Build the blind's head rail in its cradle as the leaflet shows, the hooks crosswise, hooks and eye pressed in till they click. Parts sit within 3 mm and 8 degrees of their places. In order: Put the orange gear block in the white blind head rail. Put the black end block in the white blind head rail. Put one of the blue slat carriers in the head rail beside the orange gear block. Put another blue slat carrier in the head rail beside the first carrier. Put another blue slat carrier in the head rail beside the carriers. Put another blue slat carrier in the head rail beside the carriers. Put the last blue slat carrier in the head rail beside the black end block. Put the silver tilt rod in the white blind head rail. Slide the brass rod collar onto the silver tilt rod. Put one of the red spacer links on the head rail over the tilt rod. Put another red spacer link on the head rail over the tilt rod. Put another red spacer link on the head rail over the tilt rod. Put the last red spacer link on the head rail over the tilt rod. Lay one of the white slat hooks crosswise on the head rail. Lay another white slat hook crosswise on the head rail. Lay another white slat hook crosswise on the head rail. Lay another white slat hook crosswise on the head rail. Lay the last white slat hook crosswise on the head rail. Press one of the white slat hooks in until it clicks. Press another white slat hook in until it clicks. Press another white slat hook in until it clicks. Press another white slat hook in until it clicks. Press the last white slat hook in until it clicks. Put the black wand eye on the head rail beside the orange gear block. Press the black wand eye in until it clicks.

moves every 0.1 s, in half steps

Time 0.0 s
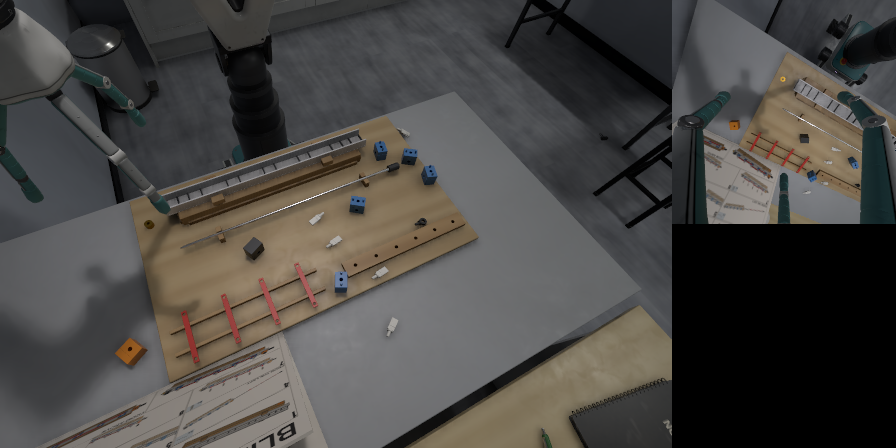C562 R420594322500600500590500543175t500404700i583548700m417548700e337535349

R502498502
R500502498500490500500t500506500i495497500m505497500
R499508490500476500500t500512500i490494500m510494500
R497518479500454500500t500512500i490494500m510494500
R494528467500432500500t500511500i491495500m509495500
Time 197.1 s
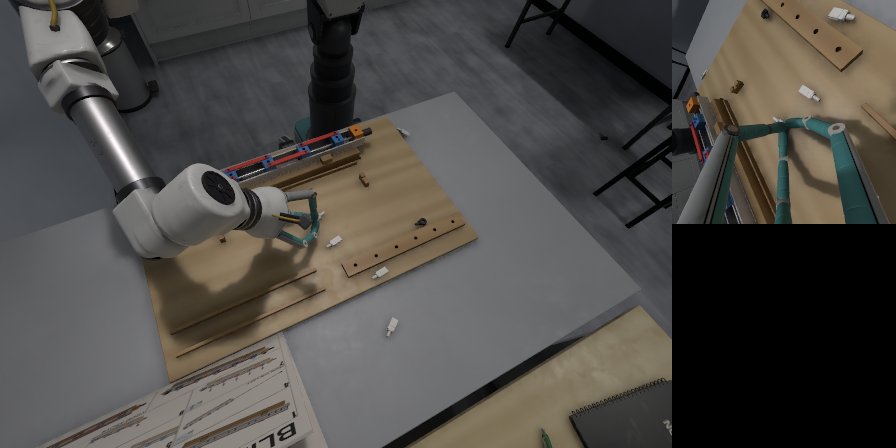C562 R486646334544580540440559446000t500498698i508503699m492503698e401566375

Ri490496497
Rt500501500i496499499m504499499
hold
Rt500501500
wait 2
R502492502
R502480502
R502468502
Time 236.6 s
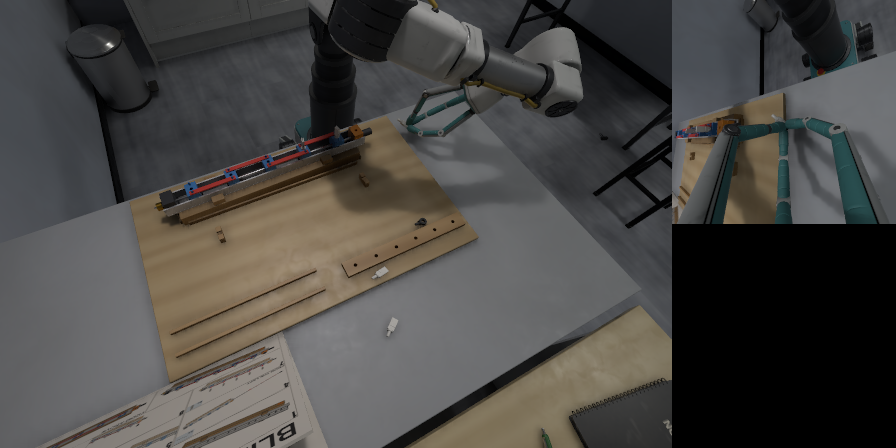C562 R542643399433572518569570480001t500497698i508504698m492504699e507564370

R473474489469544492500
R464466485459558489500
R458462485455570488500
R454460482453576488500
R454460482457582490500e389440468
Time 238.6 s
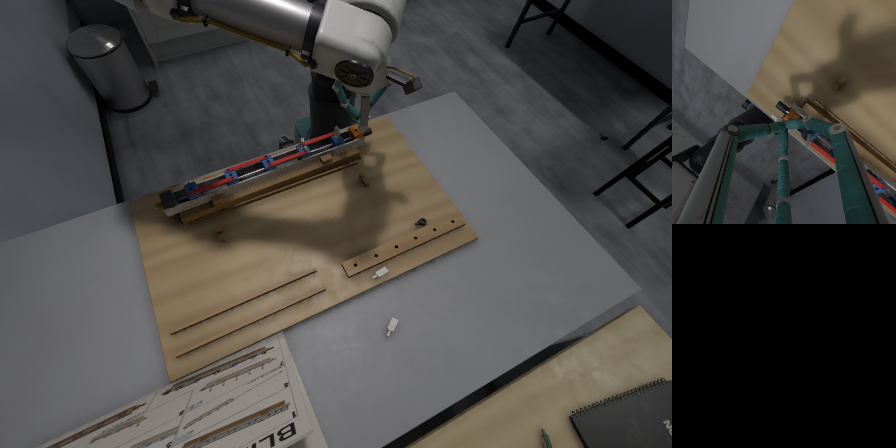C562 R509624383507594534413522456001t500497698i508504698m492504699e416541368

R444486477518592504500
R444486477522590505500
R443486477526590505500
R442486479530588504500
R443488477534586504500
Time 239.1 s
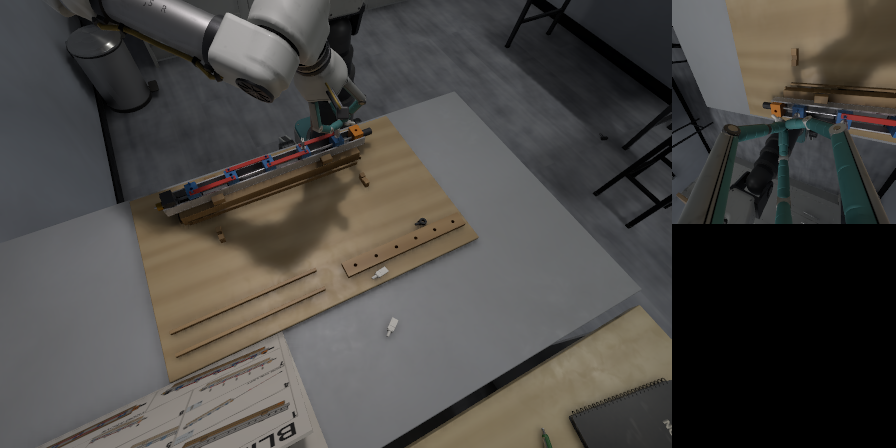C562 R499621378527589537404522518001t500497698i508504698m492504699e395549381

R444488477538586505500
R444488477541584507500
R444488479543582508500
R444488479547578508500
R444488479551576509500
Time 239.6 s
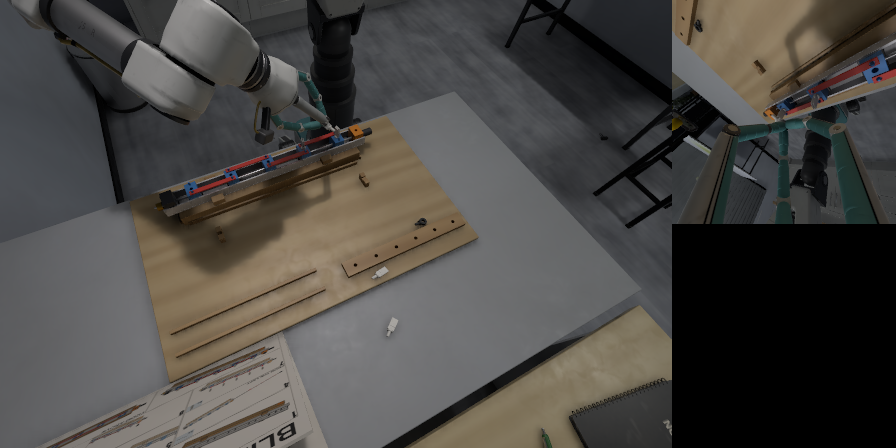C562 R489619374547579539430506571001t500497698i508504698m492504699e381559395

R444490477556574507500
R444492477558572507500
R443494477562570508500
R444498479563568510500
R444502479567564511500
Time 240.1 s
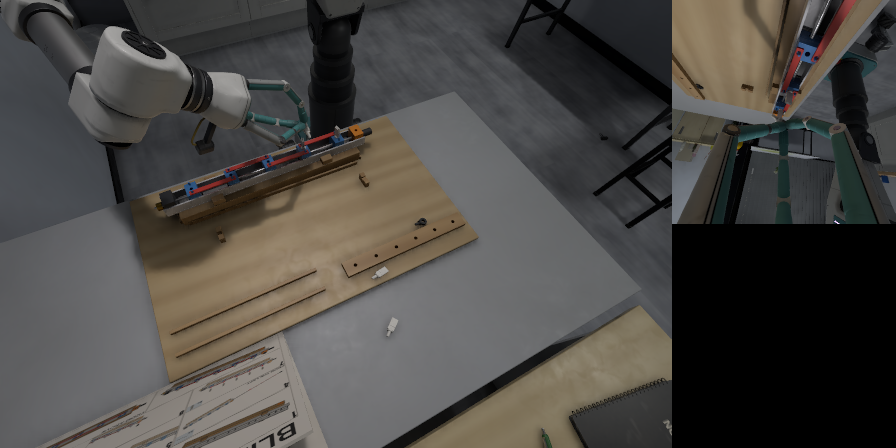C562 R479617369564565541472470591001t500497698i508504698m492504699e373567406

R446506479569562509500
R446510479571558509500
R446514479573556509500
R446516479577552510500
R446518477580548508500
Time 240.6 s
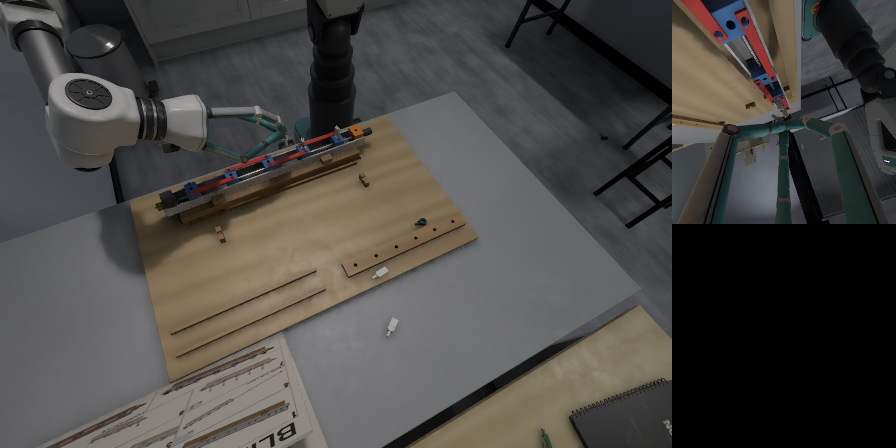C562 R469618364577549541509428569001t500497698i508504698m492504699e370570413

R448520479580544508500
R452520480576538508500e501492490
R462526485560528506500e506490485
R475530491542518505500
R486524496522510503500
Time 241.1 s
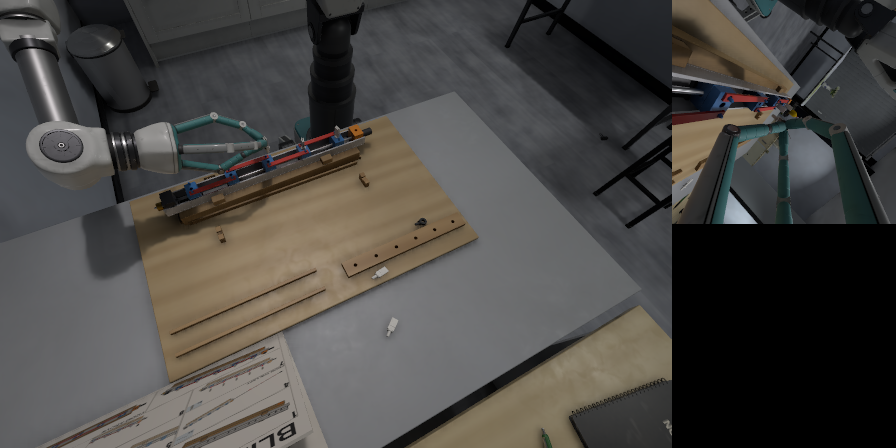C562 R460622360585533541524406525001t500497698i508504698m492504699e370569413

hold
R500504502504502501500
hold
hold
hold
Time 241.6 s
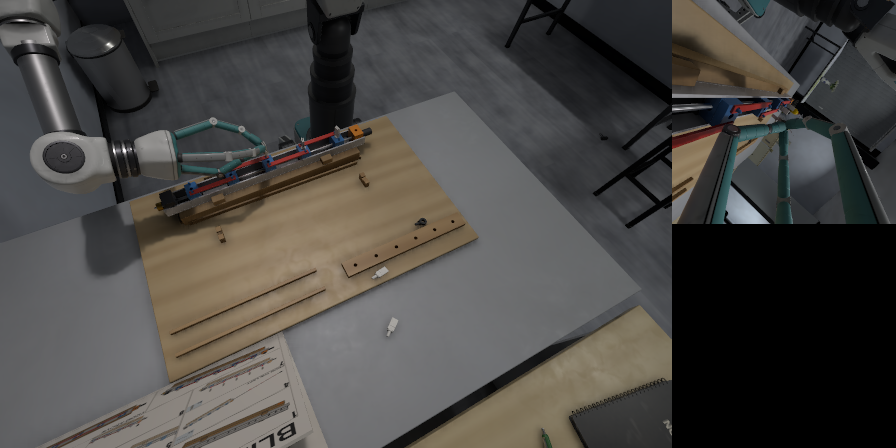C562 R460624360586531540525405520001t500497698i508504698m492504699e370569412

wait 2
R503498504497500506500
R505500507495500511500
R507500507492500517500
R507500507490500519500
R509500505490500519500
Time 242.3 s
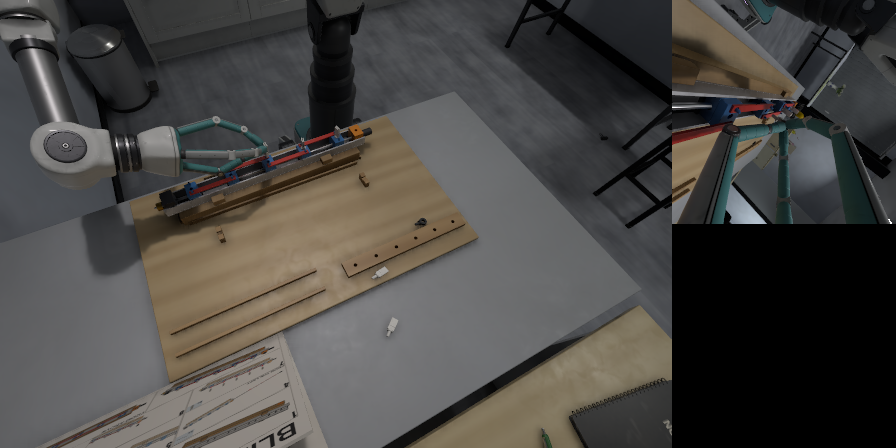C562 R460625361584538539531408523001t500497698i508504698m492504699e370569413

R509502507490500519500
R509502505490500519500
R507502507490500517500
R505504505492500513500
R504506502
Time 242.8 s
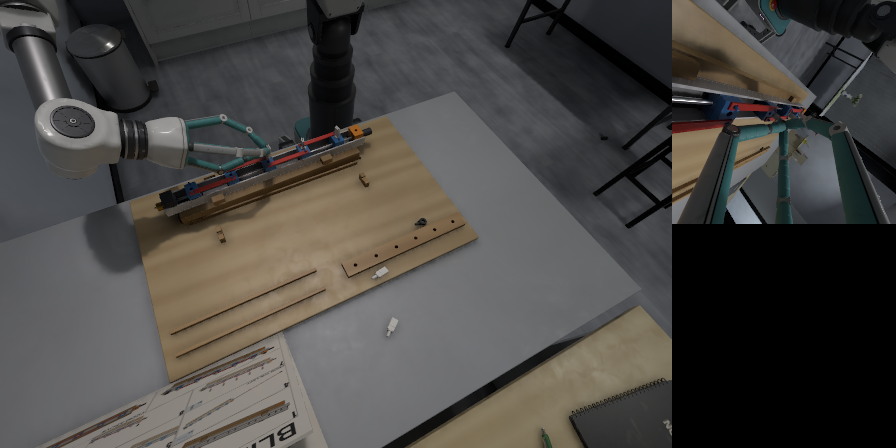C562 R461626361578551536542414529001t500497698i508504698m492504699e369568415

R502510502
R500510500
R494508499500500502500
R492504499
R492502499
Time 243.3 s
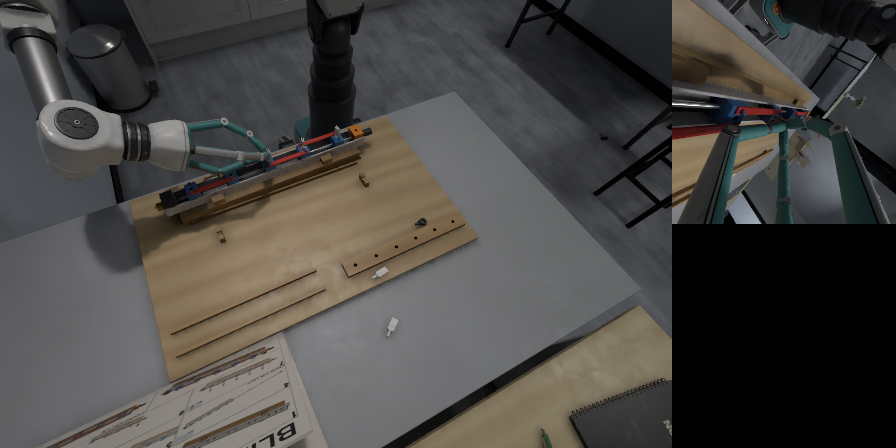C562 R461629361577552536544415530001t500497698i509504698m492504699e369568415

hold
hold
hold
hold
Rt500500499i498500500m503499499
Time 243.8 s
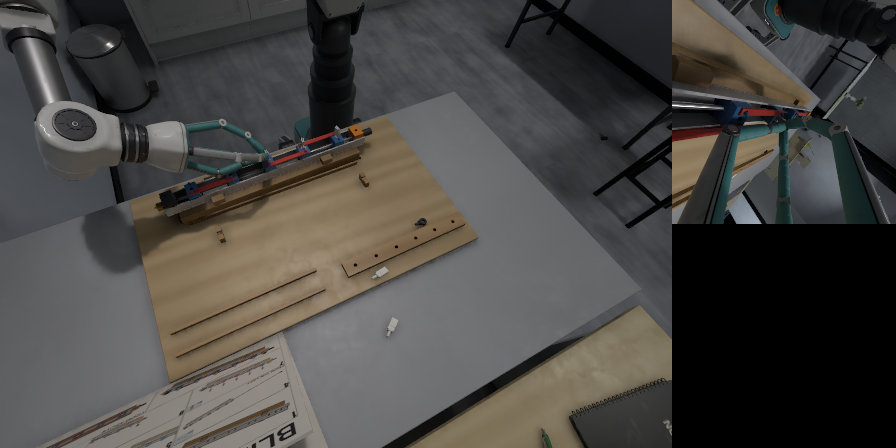C562 R460629360577552536544415530001t500497698i509504698m492504699e369568415

Rt500495500i500501500m500501499
Rt500490501i503503501m496503500
Rt500489502i504503501m495504501
Rt500493501i504503501m495503501
hold
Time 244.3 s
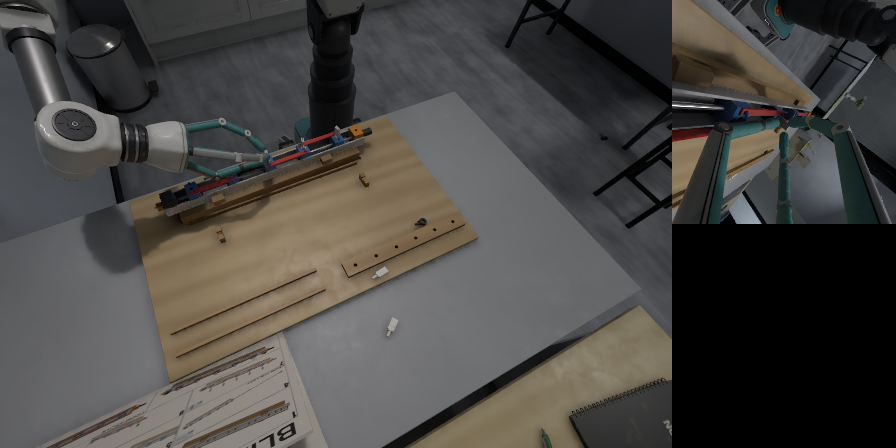C562 R460629360577552536544415530017t500485700i513508700m487508700e369568415

hold
hold
R491484491496500501500
R487472478491500505500
R514474455478498517500
R554486436464496530500
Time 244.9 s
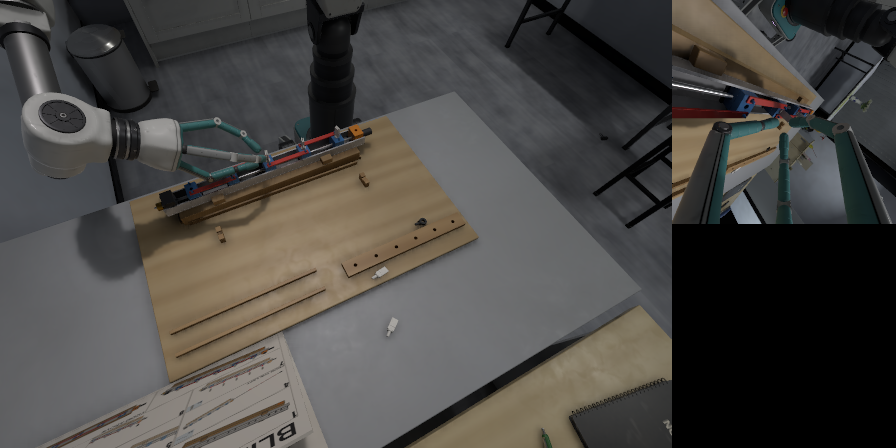C562 R459627356574558533548419535018t500485700i513508700m487508700e369568414

R595500421453494540500
R614506414448492548500
R620510413443492549500
R624510411443490551500
R624512411443490553500e602454376
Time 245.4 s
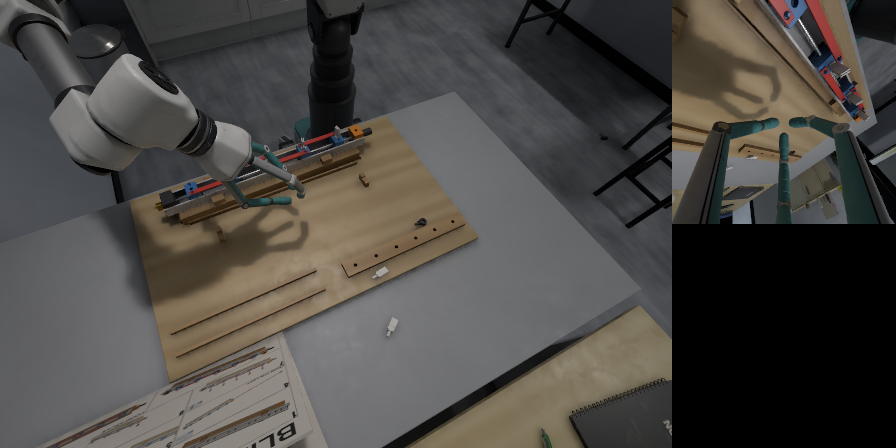C562 R479631337549586512565455561018t500485700i513508700m487508700e380564396

R626512411445490553500e623444373
R626512411447488556500e643434375
R624514411447488556500e666432380
R624518411448486558500
R626520411450488558500
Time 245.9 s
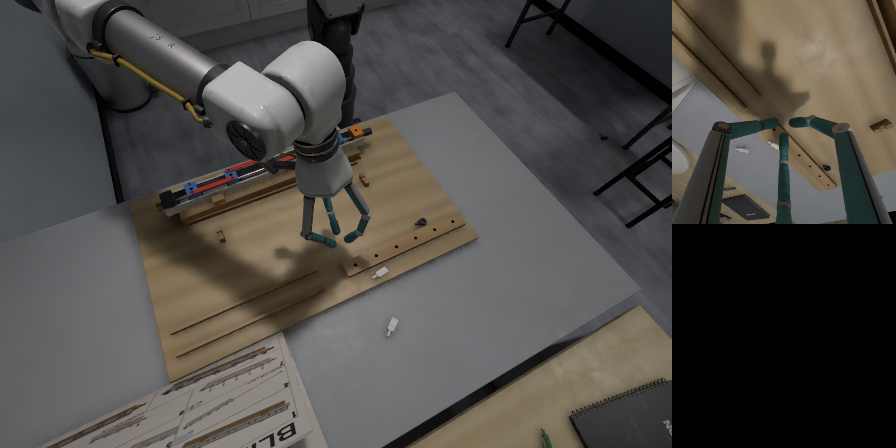C562 R501636317514597482567504574018t500485700i513508700m487508700e408551371

R626520411452488558500
R626522413452488560500
R624524415454488561500
R619522418458488559500e748504481
R599520432465490550500e712516499
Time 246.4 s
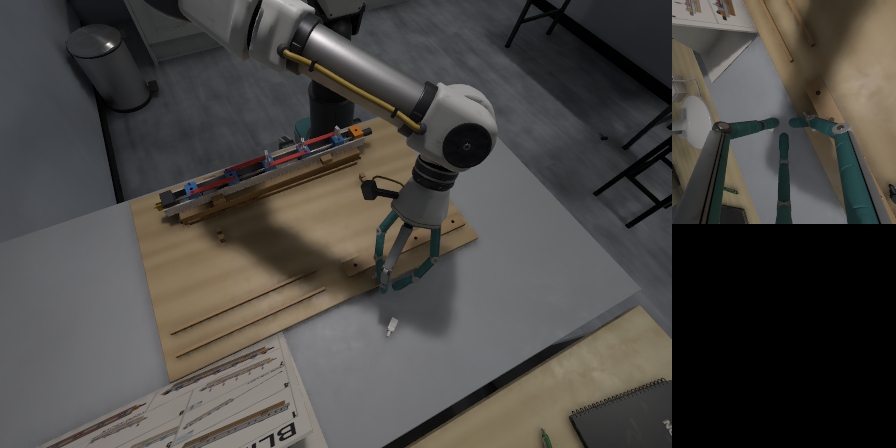C562 R522640297478586455550550571018t500485700i513508700m487508700e454545358

R577514447473492539500
R546508470483496524500
R522504485490498513500
hold
hold
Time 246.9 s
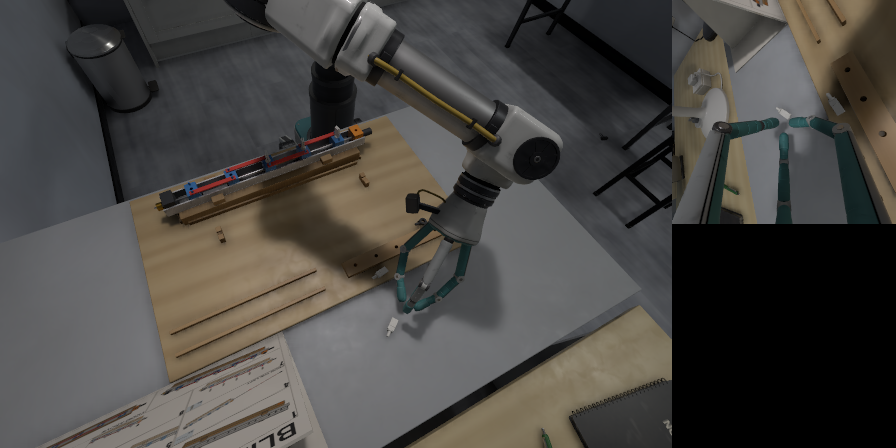C562 R529641291468578446540563567018t500485700i513508700m487508700e476548359

hold
hold
R491506495504498499500
R481514488509496495500
R473524478511494493500
R471530476509494493500
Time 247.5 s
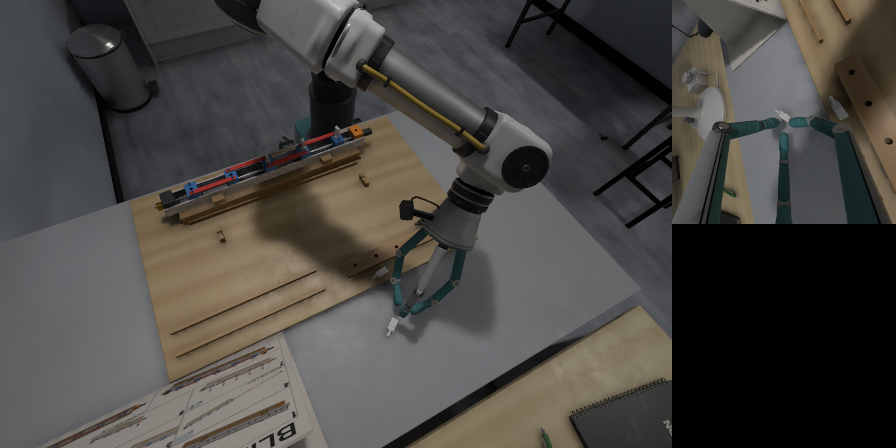C562 R527643289470580448540560569018t500485700i513508700m487508700e473549358

R479532477
R484530480
R492520487502498500500
hold
hold
